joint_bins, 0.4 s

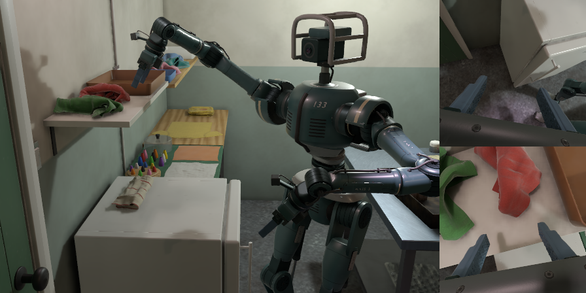R joints 137 38 -116 63 93 -98 60, 562 -394 506, 33 -35 -88, -71 -70 2, 76. L joints 66 63 -71 103 102 -58 -39, 489 205 167, 20 -58 -79, -94 -33 0, 78. Torso joints 469. Base. Camera 1285 967 773, -59 -74 -32, -78 63 0

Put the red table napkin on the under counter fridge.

123 122 127 124 122 133 136 176 128 128 128 128 128 128 128 180 128 128 128 128
